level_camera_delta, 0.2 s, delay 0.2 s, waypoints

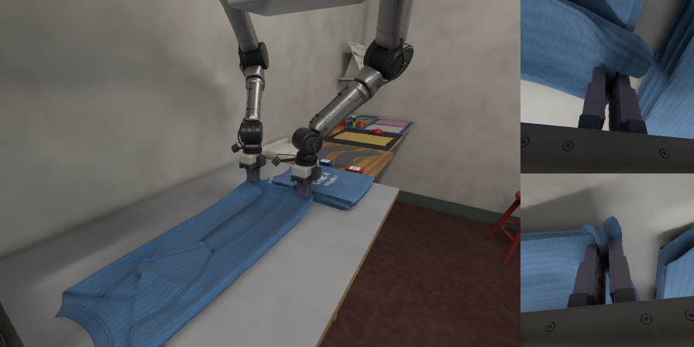R -24 371 898, 3 100 4, 58 -5 81, 8. L 146 371 778, 2 100 4, 59 -5 81, 8. Base. Camera 1232, 0 37 93, 100 0 0

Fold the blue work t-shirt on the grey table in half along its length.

R522471529506500497499 L521471528506500496499 B500500500
